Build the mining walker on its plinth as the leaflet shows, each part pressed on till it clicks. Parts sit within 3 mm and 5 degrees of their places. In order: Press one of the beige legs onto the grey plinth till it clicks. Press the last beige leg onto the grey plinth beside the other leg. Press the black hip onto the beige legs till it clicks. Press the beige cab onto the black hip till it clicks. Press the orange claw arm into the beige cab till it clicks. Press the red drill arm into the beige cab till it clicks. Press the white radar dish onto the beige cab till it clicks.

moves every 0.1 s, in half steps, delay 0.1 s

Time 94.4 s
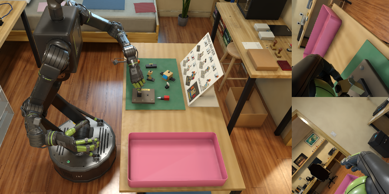C546 R449718408585495552551491415096t515488623i521606624m504606625r487607622l472604602e365753467 L501770530541591499499502600011t515471625i515434626m506456575r490460566l478461560e458732625

L498504504t503475492i505525491
L498498504t503471489i505529488m500500497r500500497l501500497
L496496504t503473490i503528489m500500497r500500497
L496496504m500500497r500500497l501500497
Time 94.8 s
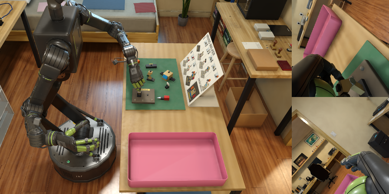C546 R449718408585496552551491415096t515488623i521606624m504606625r487607622l472604602e365753467 L501769530541591499499502600010t515470625i519434626m506456571r490460563l479461557e458732625

L496498506t501470488i497531486m500500497r500500497
Lt500463484i492534483m500500497r500500497l500500498
Lt502462483i495536482m500500497r499500497l500500498
Lt506465484i503535483m500500497r499499498l500499498
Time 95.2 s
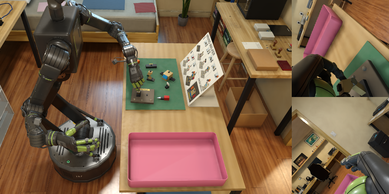C546 R450718408585496552551491415096t515488623i521606624m504606625r487607622l472604602e365753467 L500769530541591499498502600010t515470625i519435626m506456567r491460560l479461554e458732625

Lt507469488i504529488m500500497r500499498l500499498
Lt506475491i503523491
Lt505481494i501518494m500499498r500499499l500499499
Lt505483495i501515495
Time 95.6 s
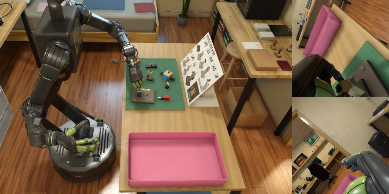C546 R450718408585496552551491415096t515488623i521606624m504606625r487607622l472604602e364753467 L500769530541591499499501600010t515471625i516435626m507456564r490459557l479460552e458731625

Lt503488497i501511497
Lt501496499i501504499m500501501
Lt500501500i501499500r500501500l500501500
Lt500502500i501497500
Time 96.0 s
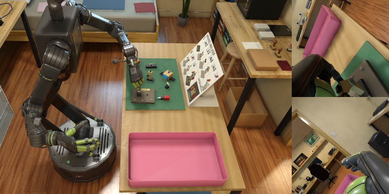C546 R450718408585496552551491415096t515488623i521606624m504606625r487607622l472604602e365753467 L500769530541591499499501600013t515473625i515434626m507456563r490459557l478459551e458731625

Lt500504500i500496500
Lt500510499i500491499m500500505r500500502l500500503
Lt500507500i499494500m500500506r500499505l501501503
Lt500503500m500500506r500500505l500499504
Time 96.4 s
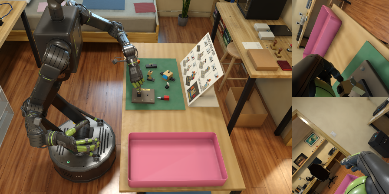C546 R450718408585496552551491415096t515488623i521606624m504606625r487607622l472604602e365753467 L500769530541591499499501600020t515478625i516429625m507456565r490460557l478460552e458731625

Li499500500m500500506l501501504
L500496502498500500500i500501500r500500502l500501504
L500494502494502500500r500500502l501501503
L498494504486504500500l500500502
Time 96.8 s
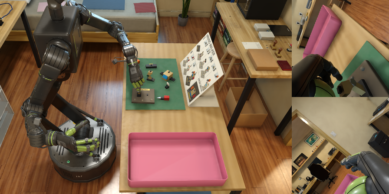C546 R450718408585496552551491415096t515488623i521606624m504606625r487607622l472604602e365753467 L500768530541591499499502600025t515481625i515426625m507456573r491460562l479461558e458731625

L498494506482506499500t500499500r500500502
L498498504486504500500r500500502
L498502502492502500500
hold
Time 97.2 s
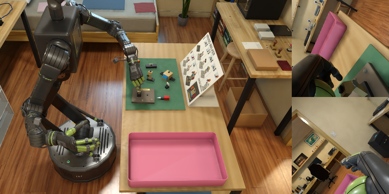C546 R450718408585496552551491415096t515488623i521606624m504606625r487607622l472604602e365753467 L500768530541591488502512599024t515480625i515426626m507456574r491460565l478461560e455732629

Lm500500501
L500500502
Lt500494500i500506500
hold
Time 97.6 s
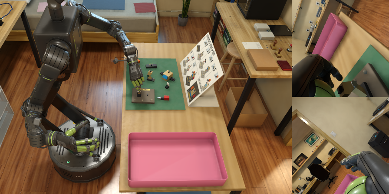C546 R450718408585496552551491415096t515488623i521606624m504606625r487607622l472604602e365753467 L500768530541590487502513599023t515480625i515426626m507456574r491460566l478461560e455733630

Lt500494500i500506500
Lt500495500i500506500
Lt500495500i500506500
Lt500499500i500504500
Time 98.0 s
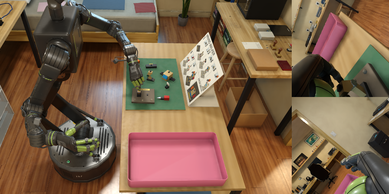C546 R450718408585496552551491415096t515488623i521606624m504606625r487607622l472604602e365753467 L500768530541590487502513599012t515473625i515434626m507456574r491460566l478461560e455733630

Lt501488496i502512496m500500499r499500499l500500499
Lt502476491i504523491m500500497r499500497l501500497
Lt504467486i506530486r500500497
Lt503468487m500500497r500500497l501499497
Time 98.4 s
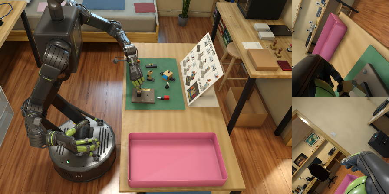C546 R450718408585496552551491415096t515488623i521606624m504606625r487607622l472604602e365753467 L500768530541590487502513599009t516471624i515436625m507456572r490460563l479461557e455733630

Lt503468487i506530486m500500497r500500497
Lm500500497l501500498
Lm500500497r500500497l500500498
hold
Lm500500497r500499497l500500498
L498496502
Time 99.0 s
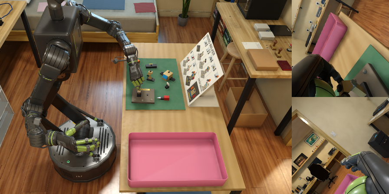C546 R450718408585496552551491415096t515488623i521606624m504606625r487607622l472604602e365753467 L500768530541590487502513599009t515471624i515436625m507456567r490460559l479460554e455733630

L498492502m500500497l500499498
L500492502
Lm500499498r500499499
hold
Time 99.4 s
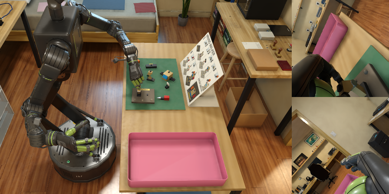C546 R450718408585496552551491415096t515488623i521606624m504606625r487607622l472604602e365753467 L500767530541590487502513599010t515471624i515436625m507456564r490459557l478459552e455732630

hold
L500502502r499498499l500499499
L500506502t502475491i504524491r500499499
Lt500491498i501508498r500501500l501500500
L498500500t500501500i500499500r500501501l500501501
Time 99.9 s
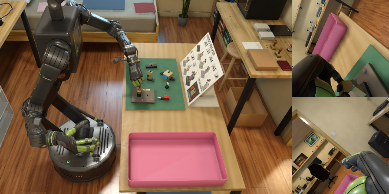C546 R450718408585496552551491415096t515488623i521606624m504606625r487607622l472604602e365753467 L500768530541590487502513599010t515471624i515436625m507455563r490457556l478458551e455733630

Lt500503500i500497500
Lt500505500i500496500
Lt500509500i500491500m500501505r500502503l500500502
Lt500507500i500493500m500502507r500501506l501501505
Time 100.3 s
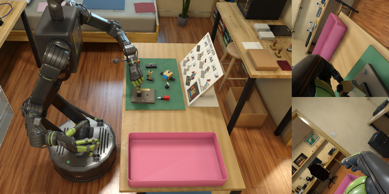C546 R450718408585496552551491415096t515488623i521606624m504606625r487607622l472604602e365753467 L500768530541590487502513599017t515475624i515432626m507455563r490458557l478459552e455733630

Lt500503500i500497500m499501507r500501505
Lm499500506
Lr500500502l500500502
Lr500500502
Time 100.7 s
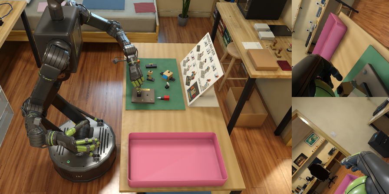C546 R450718408585496552551491415096t515488623i521606624m504606625r487607622l472604602e365753467 L500768530541590487502513599024t515480624i515426626m506457572r490460562l478460557e455733630

L500492502r500500502l500500502
L500484502502500500500m500500501r500500502
L500480500514500498500r500500502
L500480498524498499500l501500501
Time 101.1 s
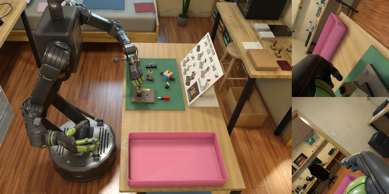C546 R450718408585496552551491415096t515488623i521606624m504606625r487607622l472604602e365753467 L500767530541591489502511599023t515480624i515426626m506457574r490460565l478460559e455732630

L498486500516496501500
L498494504506498500500
L498498506
hold
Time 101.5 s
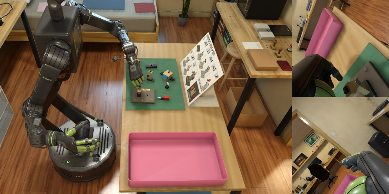C546 R450718408585496552551491415096t515488623i521606624m504606625r487607622l472604602e365753467 L500764530541591499501501600023t515480624i515426626m506457574r490460566l479460559e459729626

hold
Lt500494500i500507500
Lt500497499i500504499
Lt501486497i502514497m500500498r500500498l500500499
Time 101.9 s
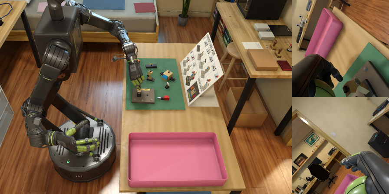C546 R450718408585496552551491415096t515488623i521606624m504606625r487607622l472604602e365753467 L500764530541591499501501600018t515476624i515431625m506457574r490460566l479460559e459729626

Lt500496500i500505500m500499500r499500500l500501500
Li500501501r500500501
Lt499501501i499500501m500500501r500500501l500500501
Lt500498500m500500501
Lt500495499i500506499
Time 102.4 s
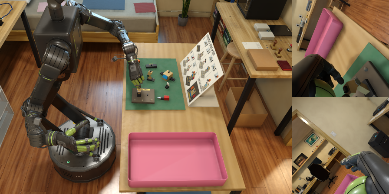C546 R450718408585496552551491415096t515488623i521606624m504606625r487607622l472604602e365753467 L500764530541591499501501600011t515472624i516435625m506456574r490460566l479461560e459729626

Lt502483495i503517494m500500498r500500497l500500498
Lt500496499i500505499m500500499r500500499l500500499
Lt501494498i501505498m500500498r500500498l501500498
Lt500499500i499500500m500500497r500499498l501499498
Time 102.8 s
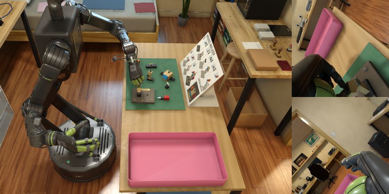C546 R450718408585496552551491415096t515488623i521606624m504606625r487607622l472604602e365753467 L500764530541591499501501600000t516464622i517444623m506456573r490460565l478461559e459729626

Li500501500
Lm500500498r500499498l500500498
Lt500498500i500502500
L500500502t500497500m500500498r500500498l500500499
L502510502i500503499m500500497r500500498l500499498
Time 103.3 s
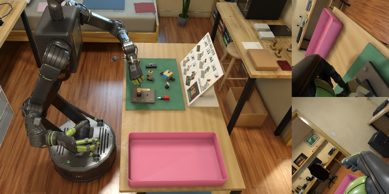C546 R450718408585496552551491415096t515488623i521606624m504606625r487607622l472604602e365753467 L500764530541591499501501600000t515465623i516443624m506456570r490459562l479460556e459729626

L502520502498498500500m500500497r500499498
L502528504t501498500i500501500
L504534506502498502500t502499500i500500501
L506538508t501500500i500499501m500500501r500500501l500501501
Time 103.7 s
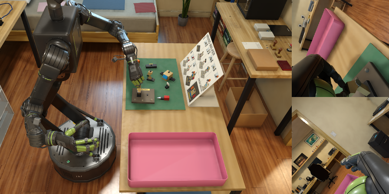C546 R449718408585495552551491415096t515488623i521606624m504606625r487607622l472604602e365753467 L500765530542591497500503600000t514465624i516444624m506456567r490458560l478459554e459730626

L506542510t501500500m500500502r500501502
Li500497501m500500503l501501502
L506542512t501499500m500500503r500501502l501500502
Li499496502
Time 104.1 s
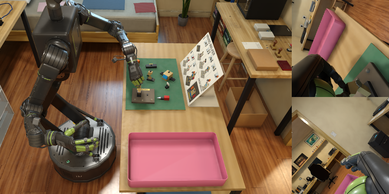C546 R449718408585495552551491415096t515488623i521606624m504606625r487607622l472604602e365753467 L500765529543590496500504600001t514467624i516445623m506456569r490459561l479460555e458731626

Lm500500502r500500502l500500501
L504540510t501499500l500500501
L502530510
L500518508t501499500m500500501l500500501
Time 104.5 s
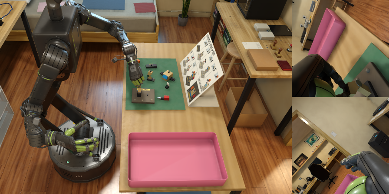C546 R449718408585495552551491415096t515488623i521606624m504606625r487607622l472604602e365753467 L500765529543590496500504600002t514468624i516445623m507456571r490459564l479460557e458731626

L500508506
L500498506
L500494504t501500500
hold
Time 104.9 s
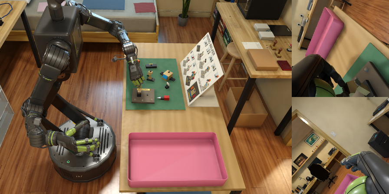C546 R450718408585496552551491415096t515488623i521606624m504606625r487607622l472604602e365753467 L500765530541591498500502600003t515467624i516441625m507456572r490459564l479460558e459730626

Li500498500
hold
Lt500501500i500497500m500500502r500500502l500500501
hold
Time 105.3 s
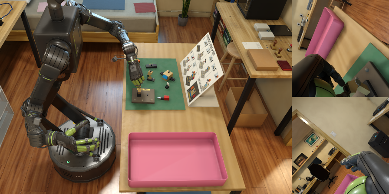C546 R450718408585496552551491415096t515488623i521606624m504606625r487607622l472604602e364753467 L500764530541591499500502600004t515467624i516440625m507456573r490459564l478460558e459730626

Lt500507500i499493500
Lt500512500i499488500l501500501
hold
hold
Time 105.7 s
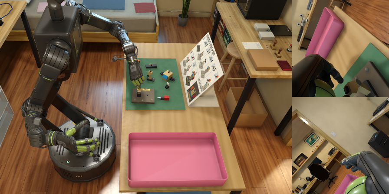C546 R450718408585496552551491415096t515488623i521606624m504606625r487607622l472604602e365753467 L500764530541591499500502600020t515478624i515429625m507456574r490459566l479460559e459730626

hold
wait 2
L498500504
L498502506498502500500
L498510506486504500500
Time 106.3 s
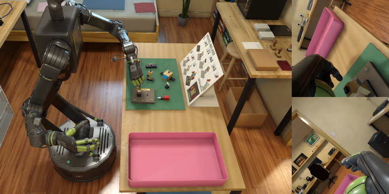C546 R450718408585496552551491415096t515488623i521606624m504606625r487607622l472604602e365753467 L500764530541591499500502600023t515480624i515427625m507456574r490459566l479460560e459730626

L498516506478506501500
L500516508484506499500
L500512504492502500500
hold
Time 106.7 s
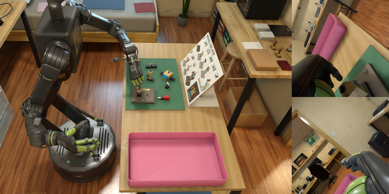C546 R450718408585496552551491415096t515488623i521606624m504606625r487607622l472604602e365753467 L500767531541590487504513599023t515480624i515427625m507456574r490459566l479460560e455732630

L498500500500500500500
hold
Lt500495500i500505500
L500500502
